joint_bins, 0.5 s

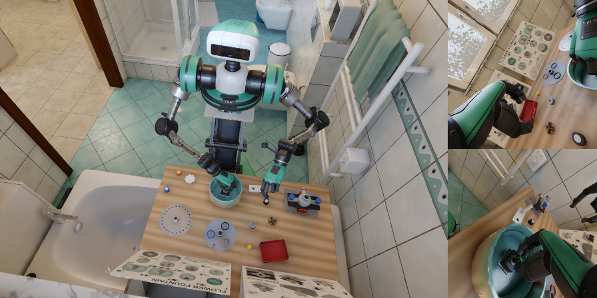R joints 42 23 -54 98 59 -67 -46, 448 40 64, 22 1 -97, -6 100 -1, 14, tips 15 31 124, 24 60 125, 6 60 125, -10 42 56, -22 42 51. L joints 21 58 -16 125 45 -62 5, 505 240 204, 32 12 -94, -82 53 -21, 46, tips 15 -16 124, 23 -77 126, 6 -77 126, -10 -40 66, -21 -39 60. Torso joints 297. Base. Camera 1046 75 1220, -59 -6 -81, -14 99 3

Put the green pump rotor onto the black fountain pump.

126 128 127 125 127 131 126 1 128 128 128 128 128 128 128 128 128 128 128 128 128 128 128 128 128 128 128 128 128 128 122 128 128 128 128 128 128 128 128 128 128 128 128 128 128 128 128 128 128 128
